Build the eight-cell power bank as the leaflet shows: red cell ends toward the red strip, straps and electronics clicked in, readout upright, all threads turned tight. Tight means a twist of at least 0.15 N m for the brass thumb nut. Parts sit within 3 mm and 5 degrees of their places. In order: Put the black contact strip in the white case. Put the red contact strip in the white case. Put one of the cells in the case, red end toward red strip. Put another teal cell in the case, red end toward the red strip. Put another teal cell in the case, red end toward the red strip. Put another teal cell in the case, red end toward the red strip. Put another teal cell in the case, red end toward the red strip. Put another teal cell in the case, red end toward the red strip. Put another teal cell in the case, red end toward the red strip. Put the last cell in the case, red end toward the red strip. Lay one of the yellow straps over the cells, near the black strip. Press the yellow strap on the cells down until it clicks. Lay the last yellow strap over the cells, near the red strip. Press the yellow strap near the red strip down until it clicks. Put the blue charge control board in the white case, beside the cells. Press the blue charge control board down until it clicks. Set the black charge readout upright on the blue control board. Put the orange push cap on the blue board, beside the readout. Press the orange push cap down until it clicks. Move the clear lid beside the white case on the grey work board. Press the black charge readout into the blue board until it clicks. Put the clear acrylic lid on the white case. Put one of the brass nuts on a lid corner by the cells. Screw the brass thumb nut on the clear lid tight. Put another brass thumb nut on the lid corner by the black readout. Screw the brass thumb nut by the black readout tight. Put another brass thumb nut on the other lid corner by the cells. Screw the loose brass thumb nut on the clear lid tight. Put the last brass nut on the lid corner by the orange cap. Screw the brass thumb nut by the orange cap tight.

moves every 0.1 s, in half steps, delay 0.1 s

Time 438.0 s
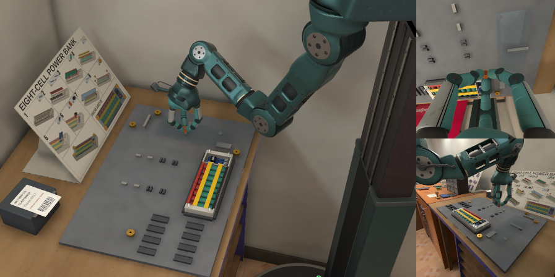C543 R482788565500600501577500564008t500488653i511507652m490506653e541750532

R542540442498468500500i495496498m504496498
R532530457498476500500i496496497m504496497
R516516478i496496497m504496497
R505506493500496498500i496496497m504496497
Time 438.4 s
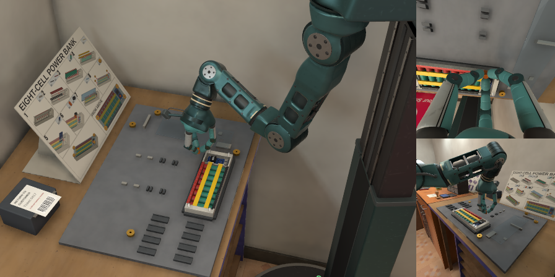C543 R491797553499600500559500580008t500488653i511507653m490506653e549754523

Ri496496498m504496498
Ri496496498m504496498
R500500502498500500500i496496498m504496498 B499500500
Rt500504499i496496498m504496498 B490500500
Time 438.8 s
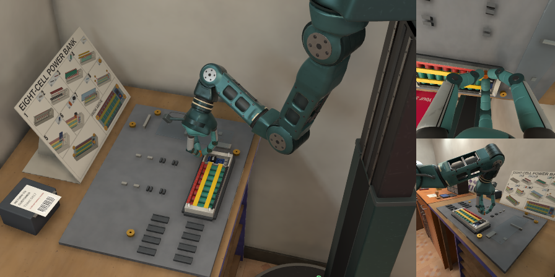C543 R492798552500600501558499582008t500488653i511507652m490506653e550754522

R502498500i496496498m504496498 B476500500
Ri496496498m504496498 B464500500
Rt500503498i496496497m504496497 B464500500
Ri496496497m504496497 B473500500
